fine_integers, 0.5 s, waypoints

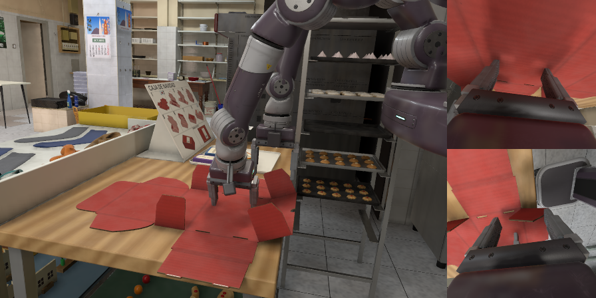R 381 -109 77, -1 0 -100, -100 1 1, 89. L 464 -20 19, -1 -42 -91, 100 -2 0, 88. Base. Camera 326 734 347, 21 -94 -25, -97 -23 4
38119,-10937,7722,21997,-22285,-149,8904,46447,-2016,1947,20010,19622,-4386,8766,0,0,0

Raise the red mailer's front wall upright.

44112,-11055,8581,22085,-22377,29,8783,46267,-2049,1028,20021,19693,-4357,8788,34,4,1
